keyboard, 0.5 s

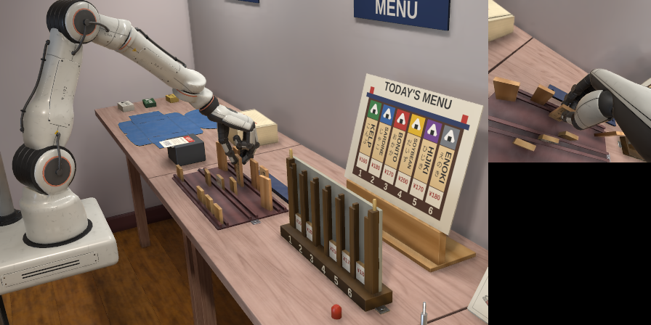R -66 639 1720, 0 100 0, 97 0 26, 6, tips 21 52 177, 34 79 179, 9 80 178, -14 57 94, -30 56 84. Base. Camera 732, -3 36 93, 100 8 0

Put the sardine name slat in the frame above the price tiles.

> d12 r62 s52 q1 x6 thumb 1 9 -4 index -1 -4 -2 middle 0 -4 -2 ring 0 0 -8 little 1 1 -6
